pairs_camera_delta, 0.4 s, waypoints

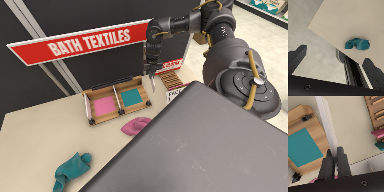R 49 -125 773, 1 57 82, 99 -12 7, 7. L -594 146 147, 0 57 82, 71 -58 41, 110. Base. Head -45 55. Camera 730, 0 -57 -82

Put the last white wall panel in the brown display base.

R: position x=-26 y=+30 z=-3 rotation rx=-0.3 ry=-7.9 rz=-10.4 grip=-7 | L: position x=+0 y=+0 z=+0 | base forward=+0 left=+0 turn_left=+0.0 | head pan=+0.1 tilt=+0.0
